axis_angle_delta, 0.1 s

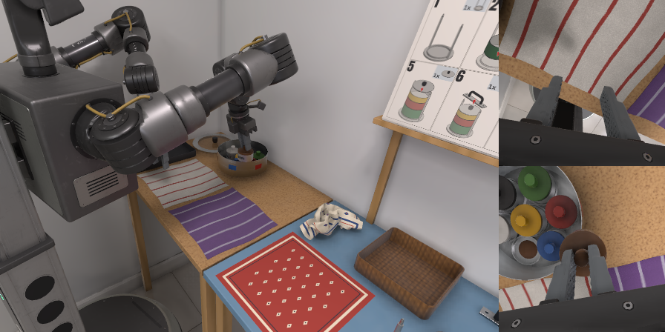R 575 -181 945, 24 -7 -97, -26 -97 0, 16. L 332 0 908, 8 0 -100, 0 -100 0, 46. Base. Camera -222 -756 1418, 71 50 -49, 59 -80 5

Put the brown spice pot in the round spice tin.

right position: 1.6 5.2 0.0; rotation: 0.47 -0.86 0.20 0.3; gripper: 0.0
left position: 0.0 0.0 0.0
base: 0.0 0.0 0.0
